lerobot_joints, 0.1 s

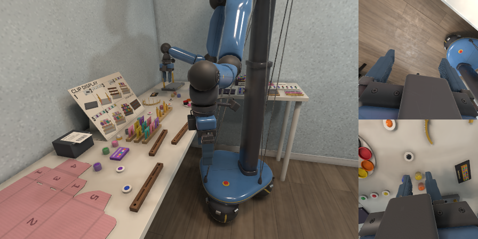R joints 3 3 112 -1 -111 -71, 449 -238 152, 6 -1 -100, 92 -38 6, 30. L joints 64 27 77 0 -104 -64, 307 677 146, 0 0 -100, 0 -100 0, 94. Torso joints 773. Base. Camera 373 1142 473, 1 -90 -43, -100 3 -7
{"right_j1.pos": 3.2, "right_j2.pos": 2.6, "right_j3.pos": 112.0, "right_j4.pos": -0.6, "right_j5.pos": -111.4, "right_j6.pos": -71.3, "right_grip.pos": 32, "left_j1.pos": 63.8, "left_j2.pos": 26.8, "left_j3.pos": 76.9, "left_j4.pos": 0.0, "left_j5.pos": -103.7, "left_j6.pos": -63.8, "left_grip.pos": 100, "t1.pos": 772.9, "forward.pos": 0.0, "left.pos": 0.0, "turn_left.pos": 0.0}

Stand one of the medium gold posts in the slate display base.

{"right_j1.pos": -4.7, "right_j2.pos": 3.3, "right_j3.pos": 110.2, "right_j4.pos": 0.0, "right_j5.pos": -110.6, "right_j6.pos": -63.6, "right_grip.pos": 35, "left_j1.pos": 63.8, "left_j2.pos": 26.8, "left_j3.pos": 76.9, "left_j4.pos": 0.0, "left_j5.pos": -103.8, "left_j6.pos": -63.8, "left_grip.pos": 100, "t1.pos": 772.9, "forward.pos": 0.0, "left.pos": 0.0, "turn_left.pos": 0.0}
